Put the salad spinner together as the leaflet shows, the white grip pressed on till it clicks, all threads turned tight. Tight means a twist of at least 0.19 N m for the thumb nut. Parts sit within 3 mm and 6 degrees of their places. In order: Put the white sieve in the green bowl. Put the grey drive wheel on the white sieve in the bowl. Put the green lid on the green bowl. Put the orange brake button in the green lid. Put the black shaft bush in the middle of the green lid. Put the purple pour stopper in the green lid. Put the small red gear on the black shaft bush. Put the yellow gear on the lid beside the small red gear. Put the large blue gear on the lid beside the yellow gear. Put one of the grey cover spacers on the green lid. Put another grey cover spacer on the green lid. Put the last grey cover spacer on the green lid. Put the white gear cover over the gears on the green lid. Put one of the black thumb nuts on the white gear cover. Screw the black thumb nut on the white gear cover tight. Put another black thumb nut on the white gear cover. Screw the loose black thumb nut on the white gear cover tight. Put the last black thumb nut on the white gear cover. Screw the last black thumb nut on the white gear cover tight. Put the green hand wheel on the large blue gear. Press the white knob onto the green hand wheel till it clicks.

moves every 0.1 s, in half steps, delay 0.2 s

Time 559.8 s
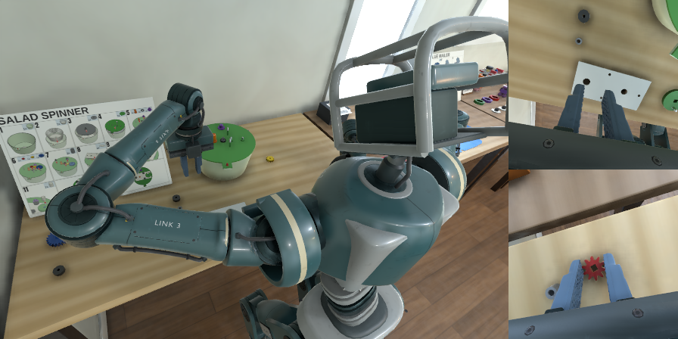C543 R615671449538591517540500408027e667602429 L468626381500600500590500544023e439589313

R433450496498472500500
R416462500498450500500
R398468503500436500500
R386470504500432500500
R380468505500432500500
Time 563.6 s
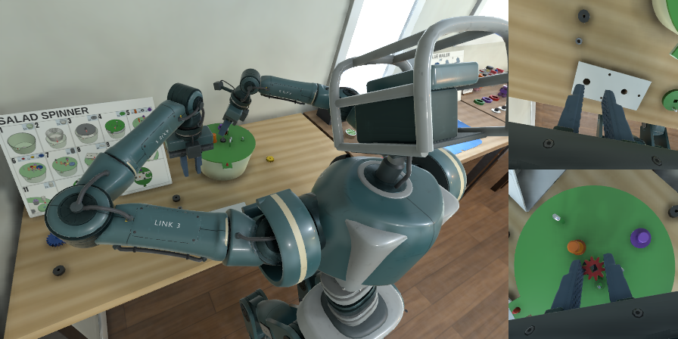C543 R481637444460591505513500599027e578594434 L468626381500600500590500544023e439589313

R500510500
R500516500
R500514500
hold
hold
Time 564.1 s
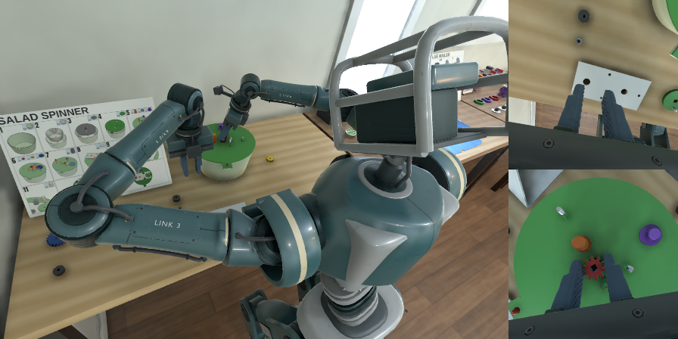C543 R481640442460591505512500599027e579596435 L468626381500600500590500544023e439589313

hold
R500506500
R500512500
R500512500
R500506500500500500510
hold
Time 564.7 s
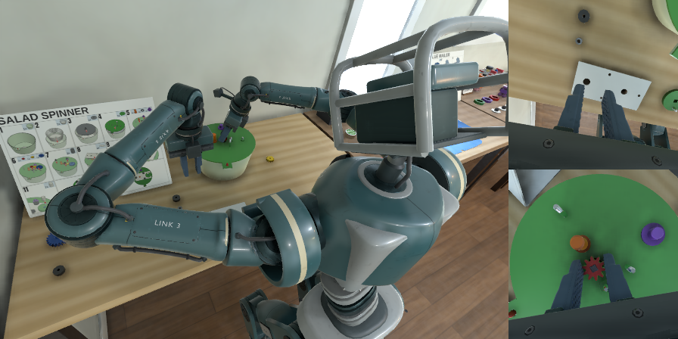C543 R481642442460591505512500599027e579597435 L468626381500600500590500544023e439589313

hold
hold
R500496500
R500482500
R502462500
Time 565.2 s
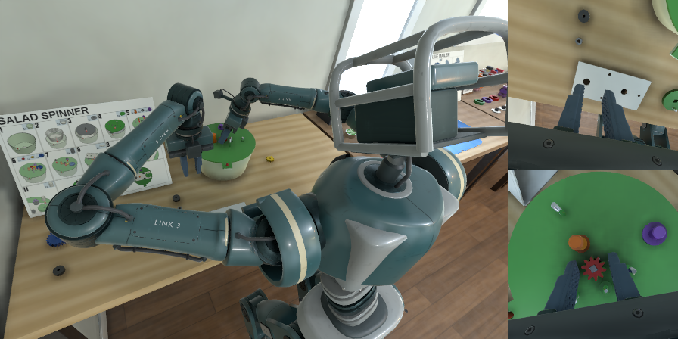C543 R481642442460591505512500599037e579597435 L468626381500600500590500544023e439589313

R508442500
R523434500
R558450502499500494500
R593476502500500490500 L502500501500500500527
R612494503499500488500 L516504513500498500500
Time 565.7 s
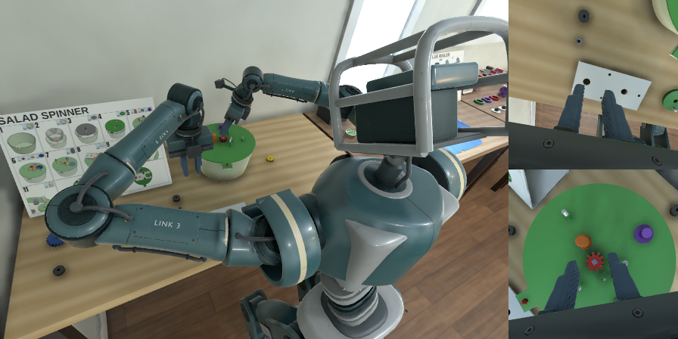C543 R482634442460591505512500599037e580592435 L467626381500600500590500544023e439589313

R618500503497500486500 L531510525500494500500
R620500503497500486500 L554518544500490500500
R620500501497500486500 L573524560500486500500
R620500501499500486500 L585528569500484500500
R622498501499500486500 L591530574500484500500e529474606
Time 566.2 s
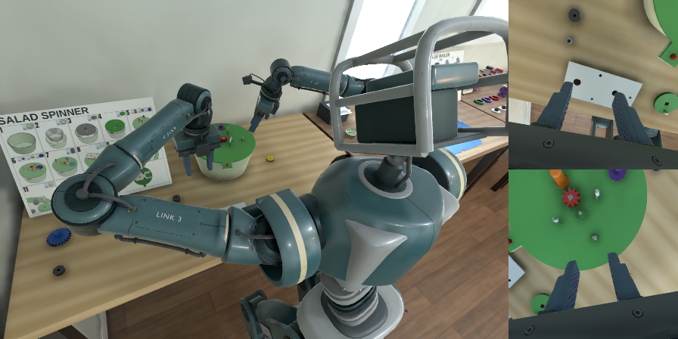C543 R511628443469595504512500599037e603588443 L474628386500600500588500548050e440587320

R620498501497500486500 L591532576502484500500e537476608
R620498503497500486500 L593532576502482500500e546482608
R620498503497500486500 L593530576502482500500e553490606
R622498501499500486500 L591532576502482500500e563496604
R620498501499500486500 L588532579502482500500e569500596
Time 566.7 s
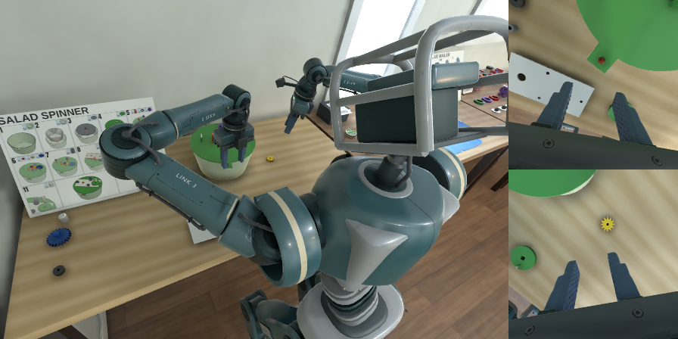C543 R542628444480598503512500599037e627588444 L497636405500600499580500560050e448581348

R620498501497500486500 L581530585502480500500
R620498503497500486500 L573530595502482500500
R620498501497500486500e585512460 L563530604502484501500
R612498501499500488500e578508456 L552530609502486501500
R601498502497500488500 L540532610502484500500
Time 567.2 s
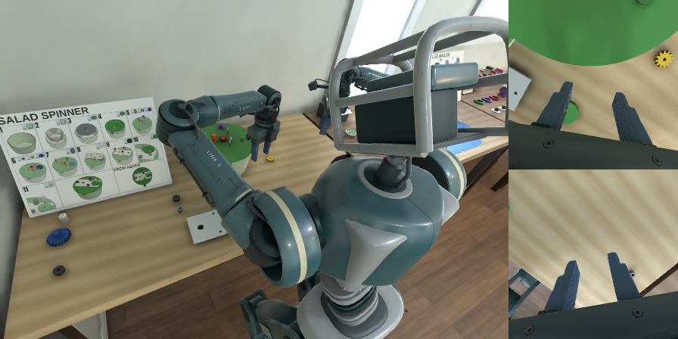C543 R573627444491600501512500599037e651591437 L519644426500600499569500573050e466582374

R581500501498500490500 L531546599502486500500
R554500501 L522558581502488500500
R527500501499500496500 L511560551
R508498500 L502548524
L496528507
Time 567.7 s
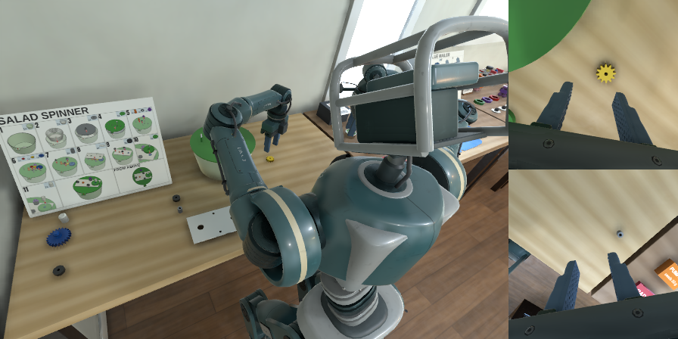C543 R595627445499600500512500599037e667594427 L530654450500600499560501580050e489592390

L497510503
hold
hold
L504512499500498500500
L506526500
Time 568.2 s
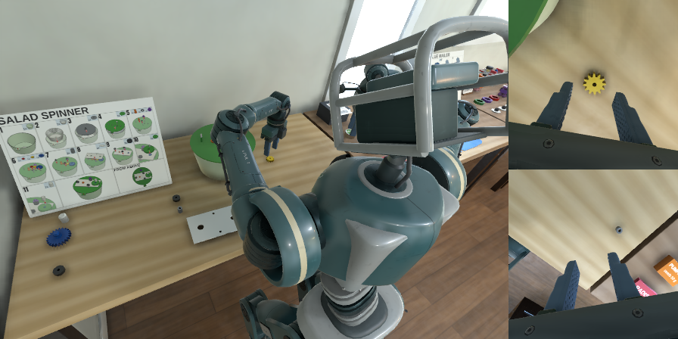C543 R597626445500600499513501599037e667594427 L531662455500600500558500581050e491597392

L506538500
L502542501
L502538500
L500530498
L500514500
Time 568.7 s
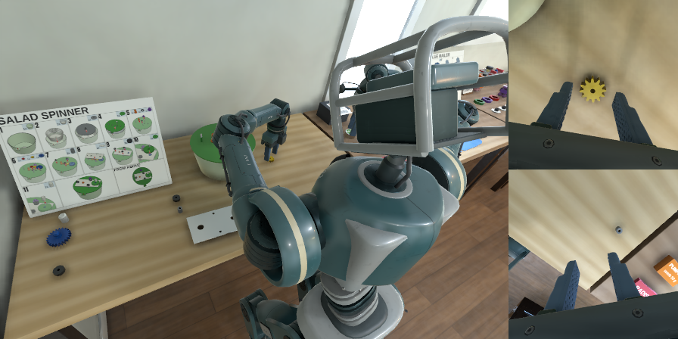C543 R597626445500600499513501599037e667594427 L532670455500600500557500582050e492601392

L500506500
hold
hold
L500500500500500502460
L500498500500500502460
L500498500500500500460
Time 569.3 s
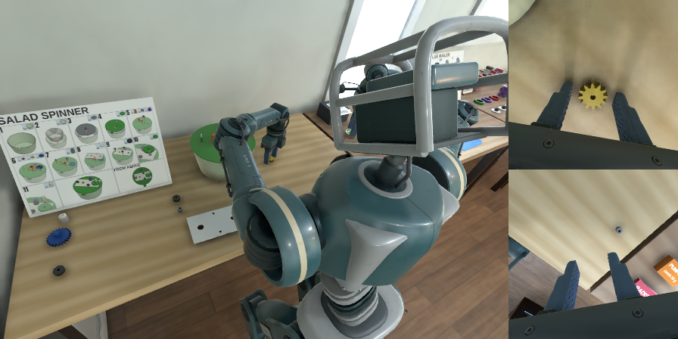C543 R597626445500600499513501599037e667594427 L532673455500600500558500582050e493603393

L500500500500500500460
hold
hold
L500498500
L500482500
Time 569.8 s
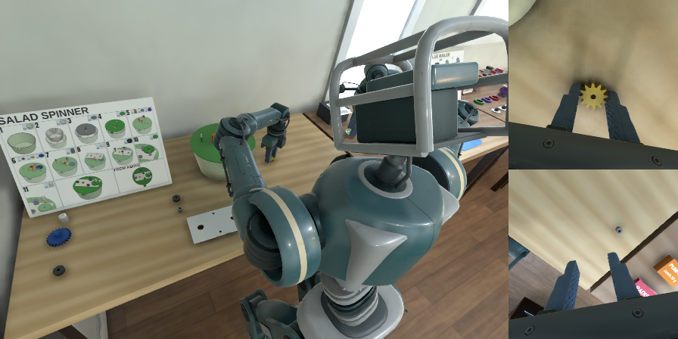C543 R597626445500600499513501599037e667594427 L532673455500600500558500582032e493603393

L500462500
L500438500
L500420500
L496410499
L489410497500498498500
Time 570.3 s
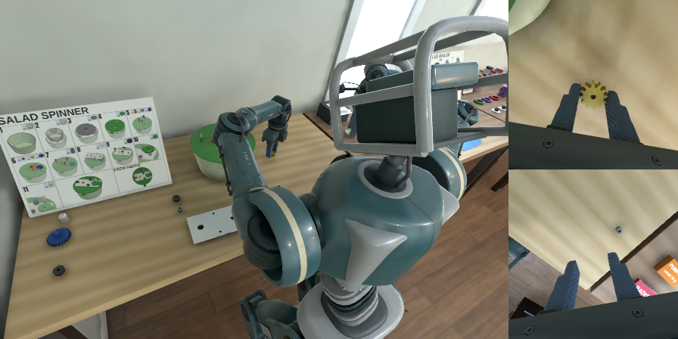C543 R597626445500600499513501599037e667594427 L532663455500600500558500582032e492599392

L474410494500490498500e484450483
L458412488500482500500e474450480
R500500500 L436420483498472500500e462452470
L416430478498464500500
L401450473500460500500
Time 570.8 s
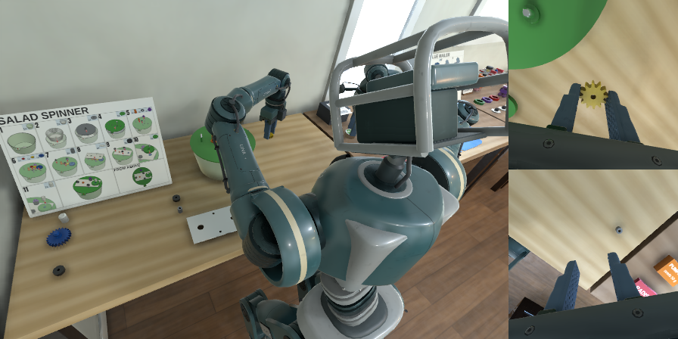C543 R597626445500600499513501599037e667594427 L525640453500600501550499586032e489586388

L395476468500460500500
L394504471500462500500
L405522474500466500500
L427526481498476500500
L451520485498484500500
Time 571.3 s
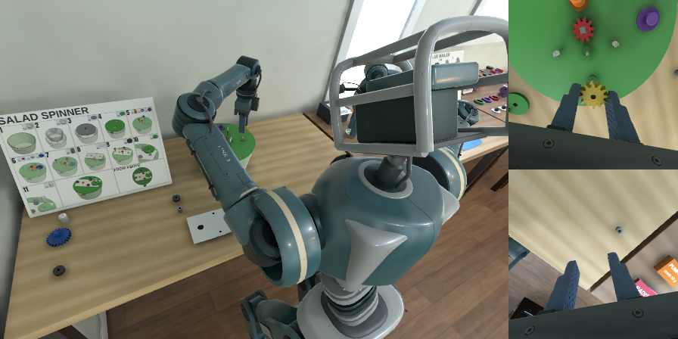C543 R597626445500600499513501599037e667594427 L502632447500600500520499598032e472580377

L475510492500492502500
hold
L500500500500500500500
hold
hold
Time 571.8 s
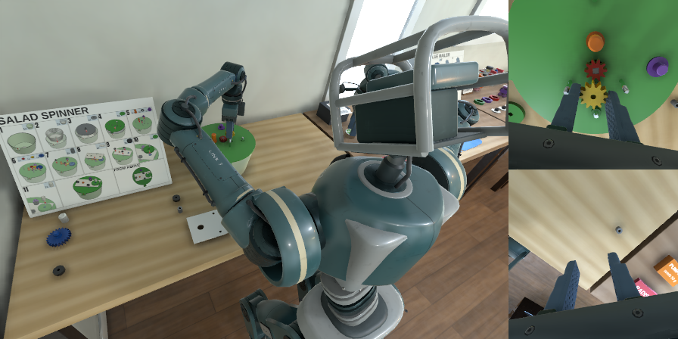C543 R597626445500600499513501599037e667594427 L490636443500600500507500600032e465582372

L505508503
L508518506
L506522507
L501520504
L500514500
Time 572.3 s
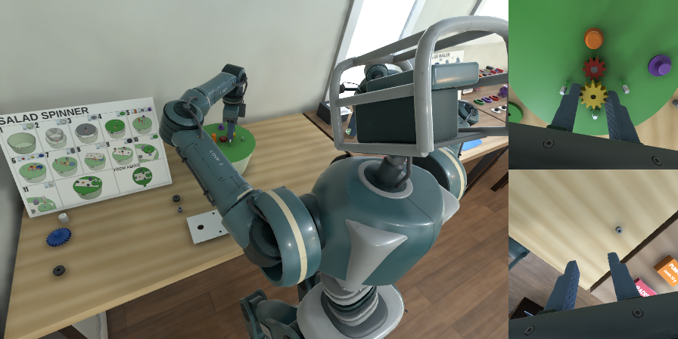C543 R597626445500600499513501599037e667594427 L491638444500600500507500600032e466583373

hold
hold
hold
L500506500
L500512500
hold
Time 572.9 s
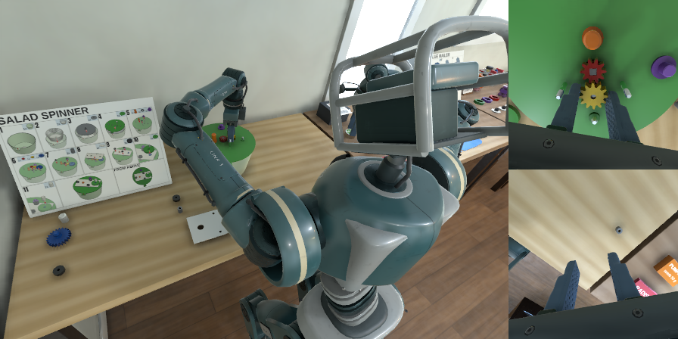C543 R597626445500600499513501599037e667594427 L491641444500600500507500600032e465584374

L500504500500500500510
L500502500500500500507
hold
hold
L500496500
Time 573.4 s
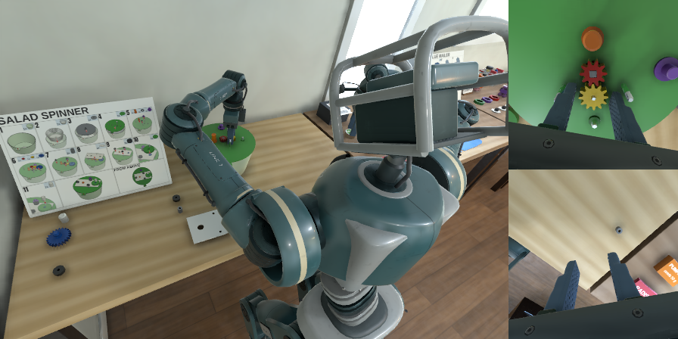C543 R597626445500600499513501599037e667594427 L491643444500600500507500600039e465585374

L500482500
L498464500
L493444496
L482436486500498500500
L456452466500482500500e474472461
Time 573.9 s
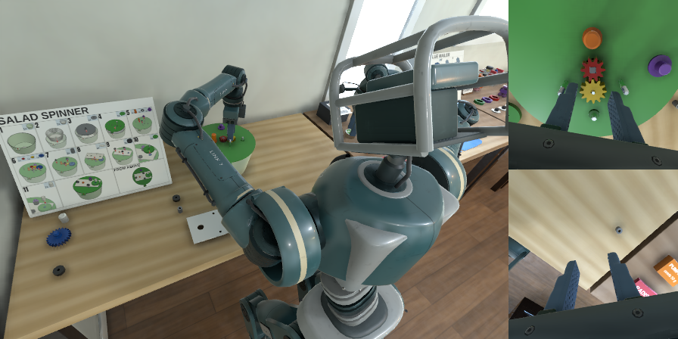C543 R597626445500600499513501599037e667594427 L491637444500600500507500600039e466583373

L431482447500466500493e452484442
L414500435500458500500e443492428
L408504430500456500500
L408502428500456500500
L408502430498458500500
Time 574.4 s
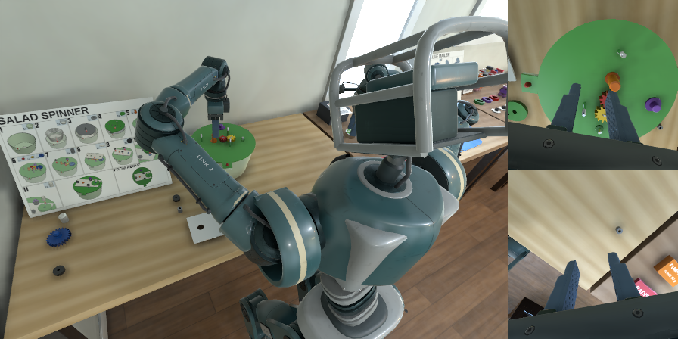C543 R597627445500600499513501599037e667594427 L476630432500600501483499599032e457578362

L406504429498458500500
L408506428500458500500
L408510428500458500500e470512423
L408512430498458500500
L408514430498458500500
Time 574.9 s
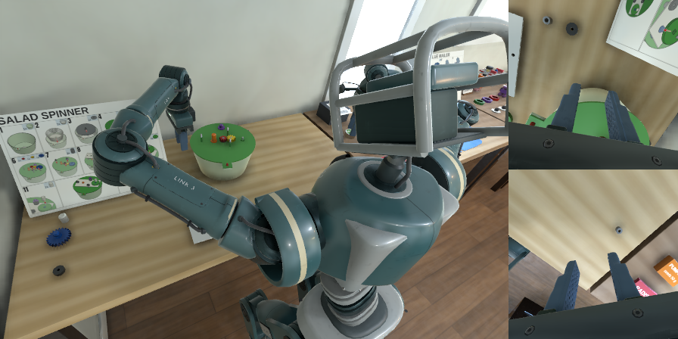C543 R597626445500600499513501599037e667594427 L454631416500600501450500587032e445581341

L406518431500458500500
L408522430500458500500
L410524430500458500500
L411528432498458500500e494520450
L409532432499456502500e496518458
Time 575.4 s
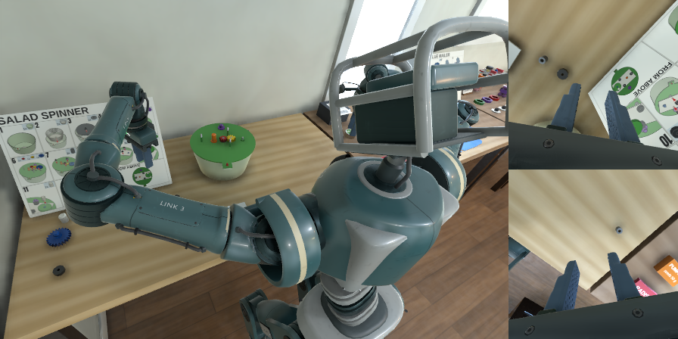C543 R597626445500600499513501599037e667594427 L427635395501600500419500559032e440587323

L411534433500456502500
L413536433500458502500
L413538433498458500500
L413540433498458500500
L413540433500458502500
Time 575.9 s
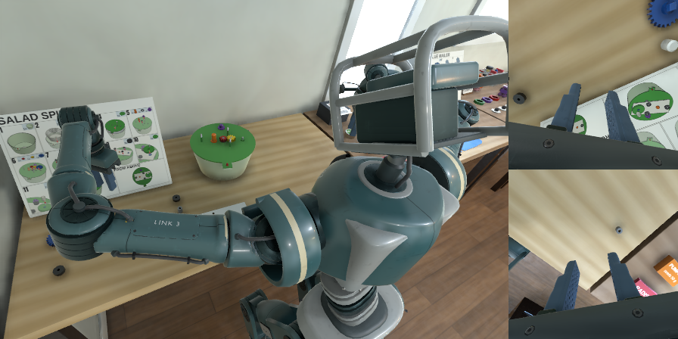C543 R597626445500600499513501599037e667594427 L404644377500600500403500523032e439593311

L413540433500458502500
L417536438500460502500
L424532445498464500500
L442524457499474502500
L460516471500482502500
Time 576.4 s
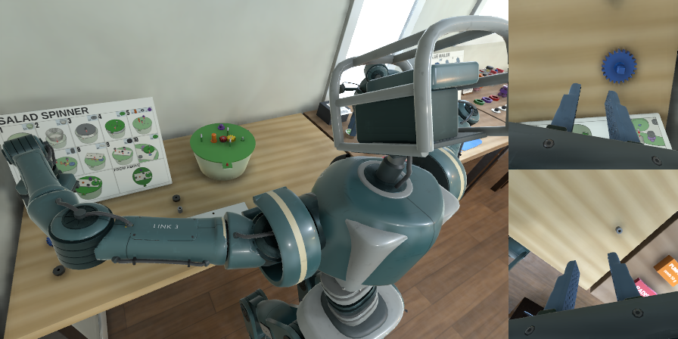C543 R597626445500600499513501599037e667594427 L381654360500600500401500485032e438598310

L480508486
hold
hold
hold
L500508502500508500500
L500518502500516500500
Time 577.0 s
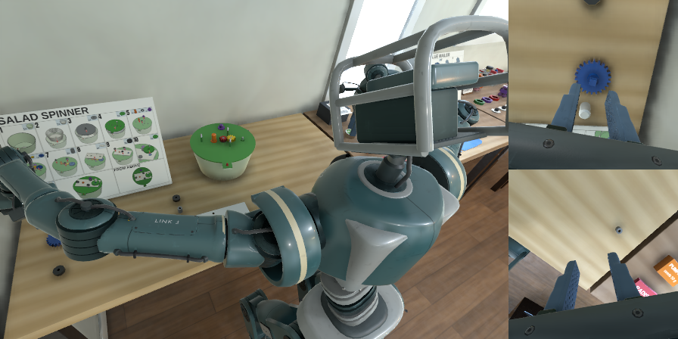C543 R597626445500600499513501599037e667594427 L374658355500600500403500475032e438599315

L499534502500518500500
L499546502500516500500e499508511
L500546500500510500500
L500534500500504500500
L500518500
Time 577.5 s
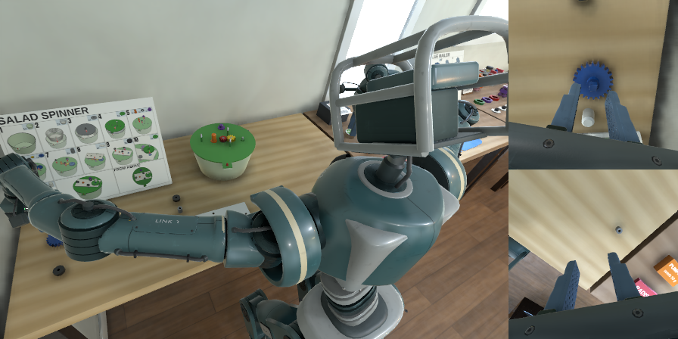C543 R597626445500600499513501599037e667594427 L374664355500600500401500486032e438601316

L500506500
hold
hold
L500500500500500500468
hold
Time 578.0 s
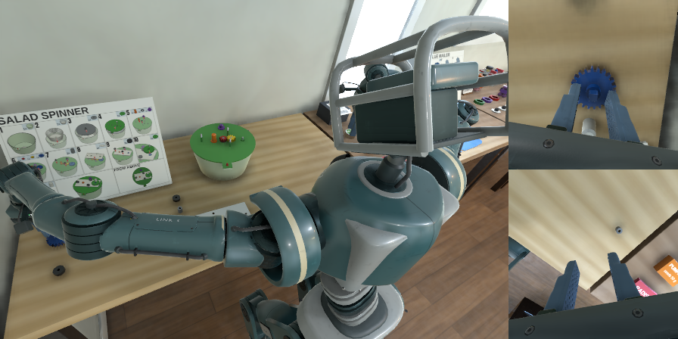C543 R597626445500600499513501599037e667594427 L374669355500600500401500487032e438602316

hold
hold
hold
hold
L500496502
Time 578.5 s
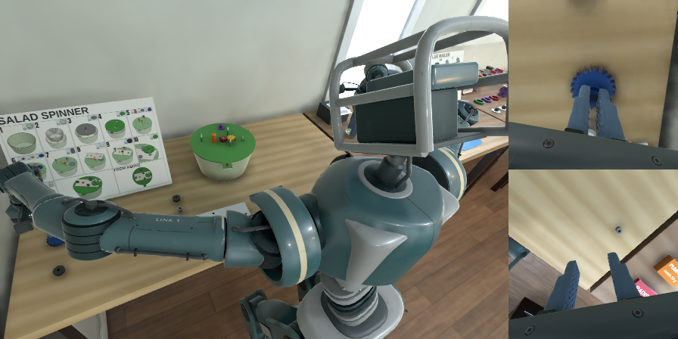C543 R597626445500600499513501599037e667594427 L374669355500600500401500487009e438602316

L500482502
L502464501
L512444507
L525432518
L550438537
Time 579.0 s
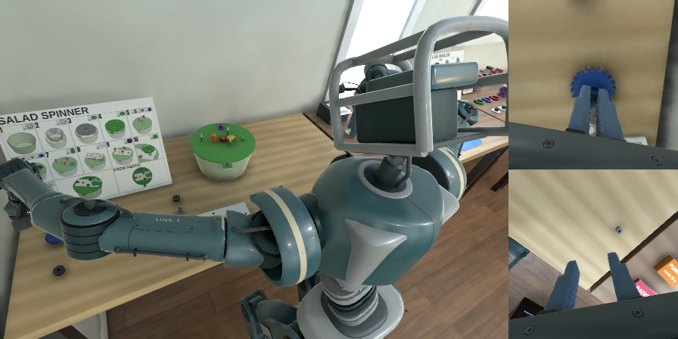C543 R597626445500600499513501599037e667594427 L374665355500600500401500488009e438601316

L575452553
L588458563500498500500
L590458564
L590458564500498498500e503480503
L590458564e502474516
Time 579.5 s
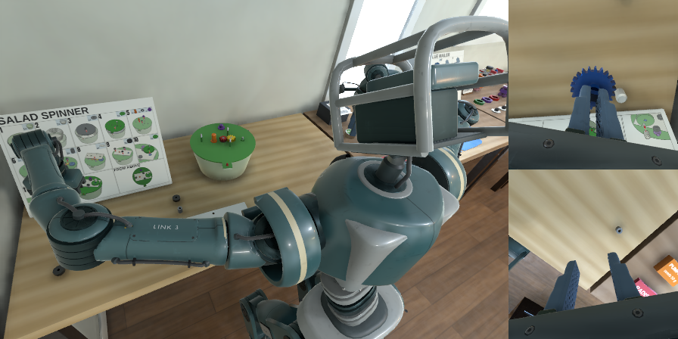C543 R597626445500600499513501599037e667594427 L387652364499600500401499487009e439596309

L590458564
L591458566500498500500
L591460566
L591462566
L592466564
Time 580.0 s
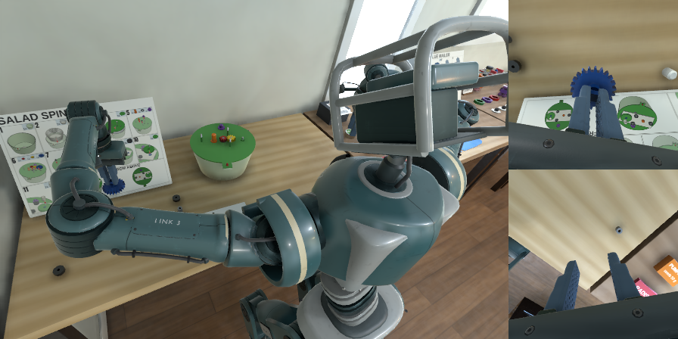C543 R597626445500600499513501599037e667594427 L413639383499600500401499486009e439591313

L593468566500498498500e511466553
L593472567e516462556
L593474567
L595476567
L595480567502498500500
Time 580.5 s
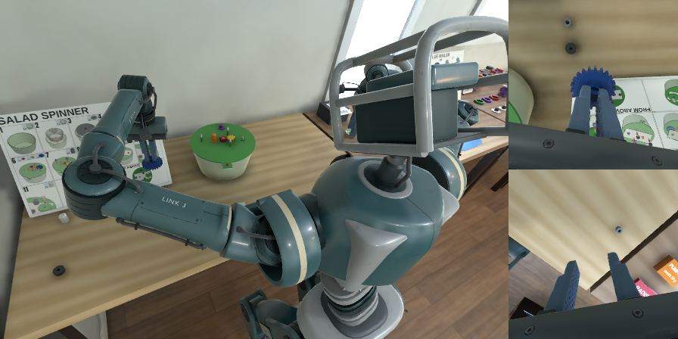C543 R597626445500600499513501599037e667594427 L437630400500600499401500484009e441583326

L596484569
L594486569e537472573
L593490567500500500500
L596490569
L597492568502498500500
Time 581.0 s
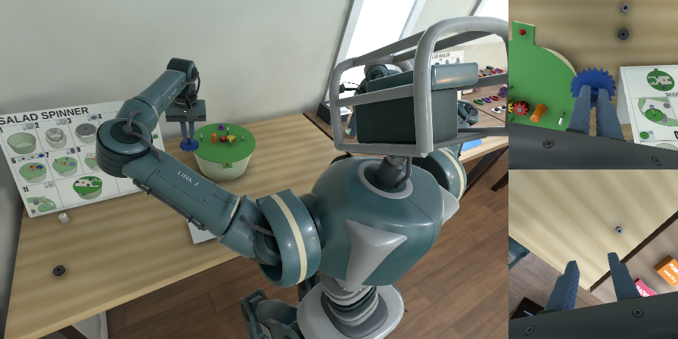C543 R597626445500600500513501599037e667594427 L459626416500600500401500484009e449576344

L595492567
L596492569
L593496567500498502500
L585514559
L570532549e557510554
